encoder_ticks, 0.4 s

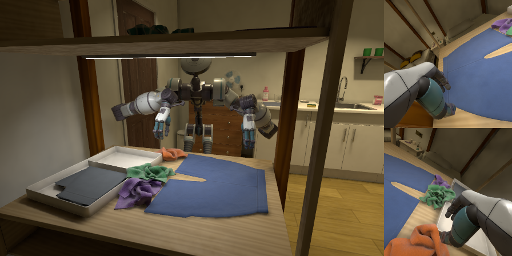R joints 101 44 -63 124 45 -107 81, 691 -137 985, 1 -1 -100, 95 -30 1, 43, tips 22 26 153, 30 89 154, 6 90 154. L joints 67 48 -16 116 42 -98 35, 725 357 962, -1 0 -100, -99 -12 1, 43, tips 22 -26 153, 30 -89 154, 6 -90 154. Torso joints 378. Base. Camera 1919 200 1383, -95 -12 -27, -13 99 0
3199,2543,1335,3456,2563,831,2965,43,22,26,153,30,89,154,6,90,154,2810,2599,1865,3371,2529,938,2445,43,22,-26,153,30,-89,154,6,-90,154,378,0,0,2048

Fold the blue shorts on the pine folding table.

3214,2495,1296,3488,2572,847,2972,44,22,25,153,30,90,155,6,90,154,2814,2596,1861,3334,2516,956,2436,43,22,-25,153,30,-89,154,6,-91,154,378,0,0,2048
